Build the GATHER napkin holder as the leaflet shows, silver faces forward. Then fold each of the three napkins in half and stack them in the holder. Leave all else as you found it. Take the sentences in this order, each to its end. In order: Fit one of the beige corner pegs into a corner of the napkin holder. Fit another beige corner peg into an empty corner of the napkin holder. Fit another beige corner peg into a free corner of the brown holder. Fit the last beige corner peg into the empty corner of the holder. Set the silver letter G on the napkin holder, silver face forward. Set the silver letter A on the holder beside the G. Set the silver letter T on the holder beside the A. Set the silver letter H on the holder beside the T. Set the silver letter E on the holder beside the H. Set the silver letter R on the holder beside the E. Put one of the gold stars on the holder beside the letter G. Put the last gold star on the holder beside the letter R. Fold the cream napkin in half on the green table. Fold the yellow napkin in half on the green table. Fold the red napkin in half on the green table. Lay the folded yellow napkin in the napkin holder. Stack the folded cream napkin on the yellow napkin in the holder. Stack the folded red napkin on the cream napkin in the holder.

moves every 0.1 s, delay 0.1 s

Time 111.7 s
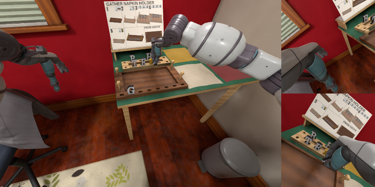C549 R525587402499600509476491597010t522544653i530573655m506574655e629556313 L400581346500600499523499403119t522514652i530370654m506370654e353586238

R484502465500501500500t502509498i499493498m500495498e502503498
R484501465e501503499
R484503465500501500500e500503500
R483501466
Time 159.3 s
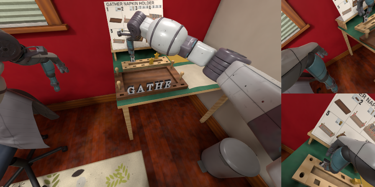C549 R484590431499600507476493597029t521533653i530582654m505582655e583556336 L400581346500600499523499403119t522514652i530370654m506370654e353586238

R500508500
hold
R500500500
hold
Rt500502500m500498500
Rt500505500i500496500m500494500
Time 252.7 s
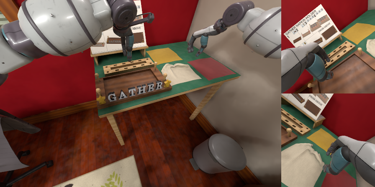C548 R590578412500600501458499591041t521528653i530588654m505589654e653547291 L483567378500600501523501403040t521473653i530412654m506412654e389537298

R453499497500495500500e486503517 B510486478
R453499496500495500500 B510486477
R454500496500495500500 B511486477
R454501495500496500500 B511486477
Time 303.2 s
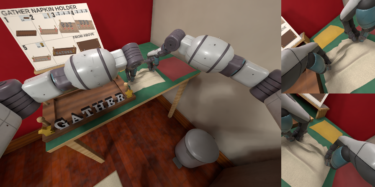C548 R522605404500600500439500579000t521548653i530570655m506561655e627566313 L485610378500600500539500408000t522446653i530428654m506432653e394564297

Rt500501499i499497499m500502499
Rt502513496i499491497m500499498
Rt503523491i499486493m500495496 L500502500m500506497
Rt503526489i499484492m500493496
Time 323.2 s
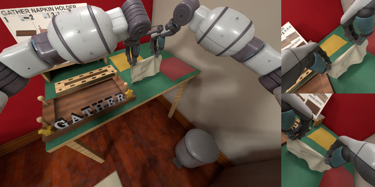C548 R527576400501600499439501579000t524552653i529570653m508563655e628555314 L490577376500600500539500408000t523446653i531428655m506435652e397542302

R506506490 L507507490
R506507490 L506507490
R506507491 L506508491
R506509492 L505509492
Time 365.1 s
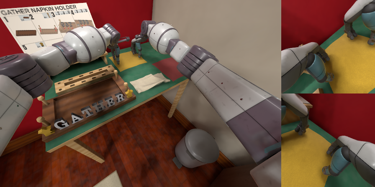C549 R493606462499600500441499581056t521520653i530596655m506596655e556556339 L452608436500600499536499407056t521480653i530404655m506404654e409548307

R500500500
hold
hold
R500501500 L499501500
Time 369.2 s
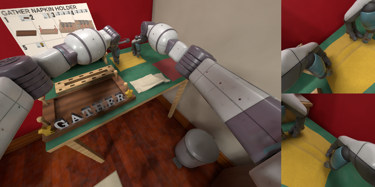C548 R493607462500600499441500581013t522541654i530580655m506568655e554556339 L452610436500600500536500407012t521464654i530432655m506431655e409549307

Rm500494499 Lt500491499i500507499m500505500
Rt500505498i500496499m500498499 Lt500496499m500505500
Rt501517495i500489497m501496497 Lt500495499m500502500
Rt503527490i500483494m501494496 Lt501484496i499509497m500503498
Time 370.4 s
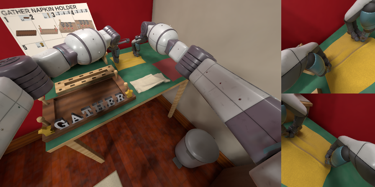C548 R493607462500600500441500581000t522552653i530572654m506563654e554556339 L452610436500600500536500407000t520451652i528439654m506441652e409549307

Ri500494500
R500499500i500493499 L501499500
R500496500i500492499 L501496500
R500494500i500493499 L501494500i501519491
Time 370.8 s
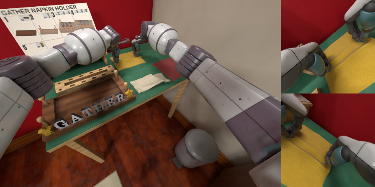C549 R493607462500600500441500581000t522552654i530567656m505561655e554556339 L452610436500600500536500407000t519450652i528439654m506443651e409549307

R500495500t501515495i499490496m501495498 L500495500
Rt502526490i499483493m501492496
Rt500501499i500499499m500504500
Rt500498499 Lt505475490i501516492m500503498
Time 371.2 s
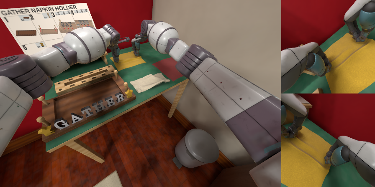C548 R493605462500600500441500581000t521553654i530565655m506560654e554555339 L452608436500600500536500407000t520451652i528439654m506442652e409549307

Ri500499499
Rt500501499i500497499m500501500
Rt501503499 Lt505476489i503516492m500503498
Rt501504499 Lt505477489i504516492
Ri499497499 Lt505478489i504515492m500502498
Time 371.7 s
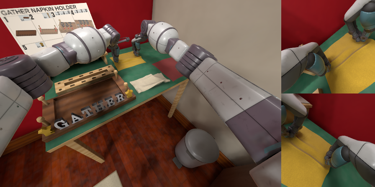C549 R493605462500600500441500581000t521551653i530565655m506564654e554555339 L452608436500600500536500407000t519450652i525437654m506442652e409549307

Lt504480490i501515493
Lt502485493i496509496m500501500
Rt501503499i500498499 Lt501493496i496505498m500499501
Lt500500499i497501500m500497502
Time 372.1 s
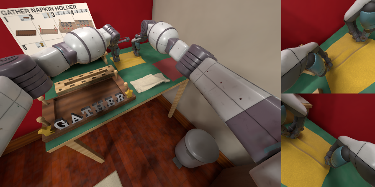C549 R493605462500600499441500581000t521551653i530565655m506564654e554555339 L452608436500600500536500407000t521446650i533438653m505440652e409549307

Lt500507501i499497501m500496502
Ri500497499m500499500 Lt500507501i500497501m500496502
Lt500505501
Lt501492498i499506498m500502499
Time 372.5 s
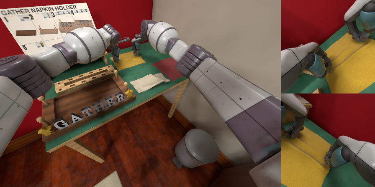C549 R493605462500600499441500581000t521551653i530566655m506564654e554555339 L452608436500600500536500407000t520454650i531435655m505436654e409549307

Lt500507502i499498501m500499501
Lt500505502i500497501
Lt500504502i500497501
Li500501500m501500500
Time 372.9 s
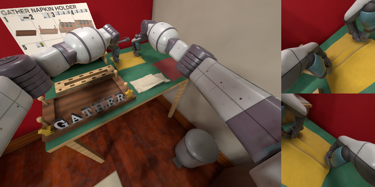C549 R493605462500600499441500581000t521551653i530565655m506563655e554555339 L452608436500600500536500407002t520457652i531434655m505435655e409549307

Lt501498501i499505500m500504500
Ri500498499 Lt501498501
Lt501497501
Lt500496500i500502500
Lt501494500
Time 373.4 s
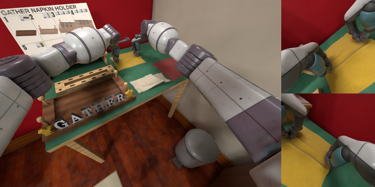C549 R493605462500600499441500581000t521551653i530566655m506563655e554555339 L452608436500600500536500407000t521455653i530438654m505439655e409549307

Lt501497499i500500499m501497499
Lt501495498i499501499m501498499
Lt500497499i499500499m500498500
Lt501496499i500502499
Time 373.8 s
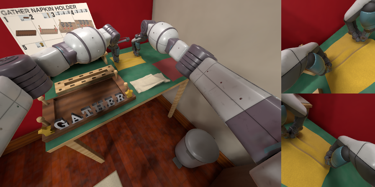C549 R493605462500600499441500581000t521551653i530566655m506563655e554555339 L452608436500600500536500407000t521452653i530437655m506438654e409549307

Li500502499
Lt501497499
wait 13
R500499500 L500499500
Rt500496500i500504501m500506501 Lt500504501i500495501m500493501
R500498500t500477502i501522503m500521503 L500498500t500522502i500483502m500477502
R500498499t501466502i501535502m500534501 Lt500537501i501464501m500464501
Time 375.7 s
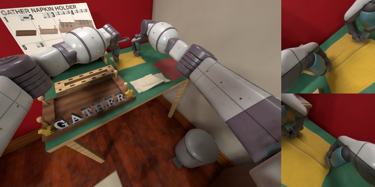C549 R493605462500600500441500581000t521551653i530567655m506565655e555555339 L452608436500600500536500407000t521451653i530435655m506435655e409549307

R500498499t500463500i499533499m500534499 L500498500t501533500i500464499m500466499
R500498499t500475498i499522497m500521498 L500498500t500522499i500475498m501474498
R500498499t500488499i499509498m500512499 L500498500t500509499m501482498
R500498499t500497499m500505499 L500498500m500495499
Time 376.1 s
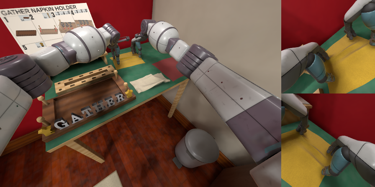C548 R493604461500600500441500581073t521511654i530605656m506603655e555555339 L452607436500600500536500407073t521489654i530395655m506395655e409548307

R500497499 L500497499m500501500
R500497499 L500497499m500504501
R500496499 L500496500
R500497499501500500500 L500497500
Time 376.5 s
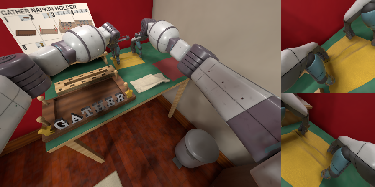C549 R493603461500600500441500581080t521508653i530608655m506608654e556555339 L452606435500600500536500407081t521492653i530392654m506390654e409548307

R500497500 L500497500
R501497499 L500497500
R500497499 L500496500
R500497499 L500496500
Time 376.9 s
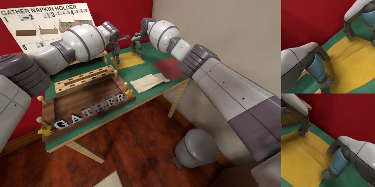C549 R493602461500600500441500581080t521508653i530608655m506608654e558555339 L452605435500600500536500407080t521492653i530392654m506392654e408547307

R499497499 L500496500501500500500
R500497499 L500497500
R500497499 L500498500
R500498499 L501498500
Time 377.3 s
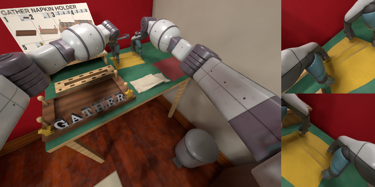C549 R493601460500600500441500581080t521508653i530608655m506608654e559555339 L452603435500600501536501407080t521492653i530392654m506392654e408547307

R500498499 L501498500
L500498500
R500498500 L500498500
hold
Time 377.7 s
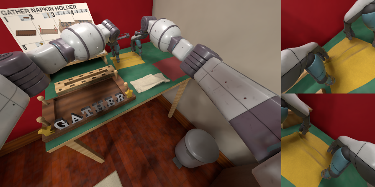C549 R493600460500600500441500581080t521508653i530608655m506608654e559555339 L452602435500600501536501407080t521492653i530392654m506392654e408546307

L500499500
hold
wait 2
L499500501t500497500i500504500m500503500
L498501502t500494500i500507500m500507500
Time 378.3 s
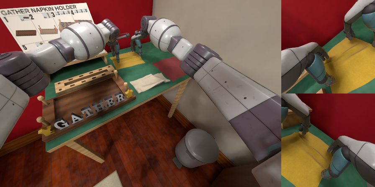C549 R493599460500600500441500581080t521508653i530608655m506608654e559555339 L452602436500600501536501407080t521492653i530392654m506392654e408546307

L497501503t500491500i500510500m500510500
L497502504t500490500i500505500m500506500
L496502506t500497500i500505500m500505500
L496502506t500497500i500504500m500504500
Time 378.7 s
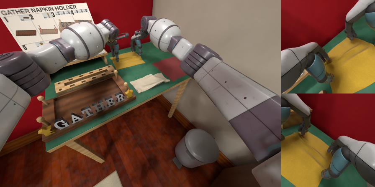C549 R493599460500600500441500581080t521508653i530608655m506608654e559555339 L451602437500600501536500407062t521483653i530401655m506401655e409546307

L495503506t500501500i500501500m499500500
L496505505t500493499i500504499m500502499
L497507504500501500500t500499500i500501500m500501500
L498508502t500498500i500501500m500501500
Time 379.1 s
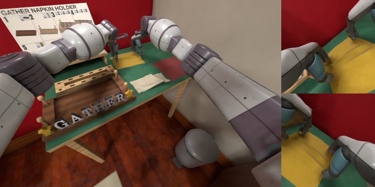C549 R493599460500600500441500581080t521508653i530608655m506608654e559555339 L449604439500600500536500407054t521479653i530406654m506404654e411547308

L499509501t500501500
L500509500
L500508500
L500506500i500499500
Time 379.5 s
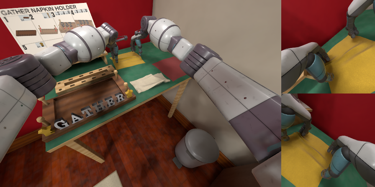C549 R493599460500600500441500581080t521508653i530608655m506608654e559555339 L449607440500600500535500406054t521479653i530405654m506404654e412549308

L500505500
L501504500
hold
hold
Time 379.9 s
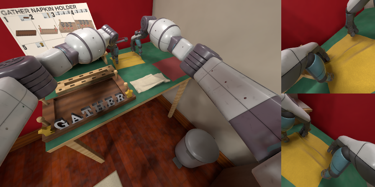C549 R493599460500600500441500581080t521508653i530608655m506608654e559555339 L449609440500600500535500406055t521479653i530405654m506404654e412550308

L500500500499500500500
Le501495501
hold
hold
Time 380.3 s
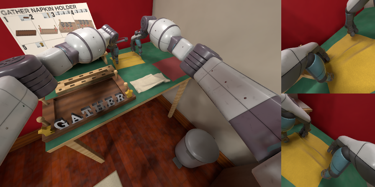C549 R493599460500600500441500581080t521508653i530608655m506608654e559555339 L449609440500600500535500406055t521479653i530405654m506404654e412549308

hold
L500501500
hold
L500502500
L500502500
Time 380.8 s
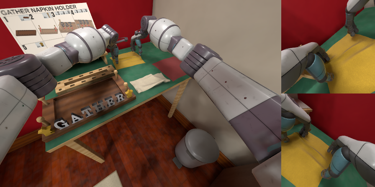C549 R493599460500600500441500581080t521508653i530608655m506608654e559555339 L449609440500600500535499406055t521479653i530405654m506404654e412549308

L500502500
Lm500501500
L500502500
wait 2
Lt500497500i500502500m500503500
Lt500495500i500504500m500504500
Li500504500
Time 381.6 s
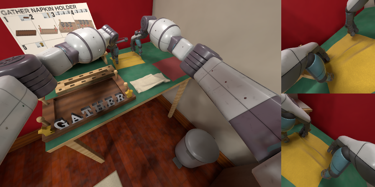C548 R493599460500600500441500581080t521508653i530608655m506608654e559555339 L449610440500600500535500406053t521479653i530406654m506405654e412549308

Lt500495500i500504500m500504500
Li500504500m500504500
Lt500495500i500504500m500504500
Li500504500m500504500
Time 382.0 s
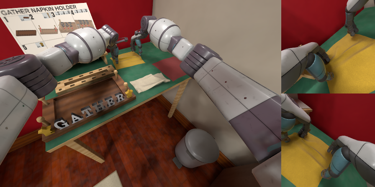C548 R493599460500600500441500581080t521508653i530608655m506608654e559555339 L449610440500600499535499406047t521476653i530410654m506409654e412549308

Lt500495500i500504500m500504500
L500501501t500494500i500504500m500504500
Li500504500m500504500
Lt500494499i500504500m500504500
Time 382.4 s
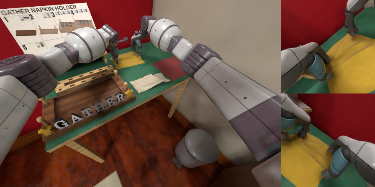C548 R493599460500600500441500581080t521508653i530608655m506608654e559555339 L449610440500600499535499406038t521473654i530415654m506415654e412549308

L499502500t500494499i500504500m500504500
Lt500494500i500505500m500504500
Li500505500m500504500
Lt500496500i500506500m500504500
